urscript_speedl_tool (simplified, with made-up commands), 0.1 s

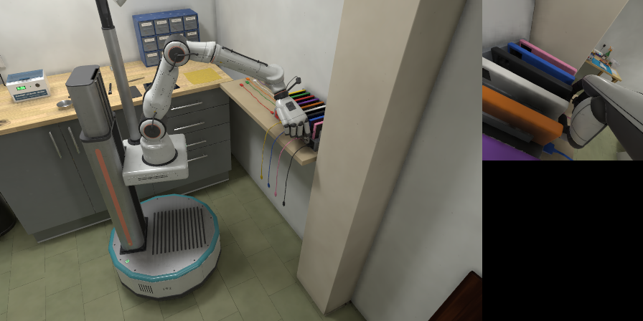R 249 803 1195, 15 99 4, 42 -3 -91, 0, tips 23 53 155, 30 82 158, 9 64 90, -15 61 80, -32 59 72. Base. Camera 1728, -1 61 79, 100 1 0

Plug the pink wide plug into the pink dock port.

speedl(in_tool([0.000, 0.000, 0.000, 0.00, 0.00, 0.00]), a=5)
rq_move(255)
set_thumb([0.000, 0.000, 0.000])
set_index([0.000, 0.000, 0.000])
set_middle([0.000, 0.000, 0.000])
set_ring([0.000, 0.000, 0.000])
set_little([0.000, 0.000, 0.000])
set_base([0.000, 0.000, 0.00])
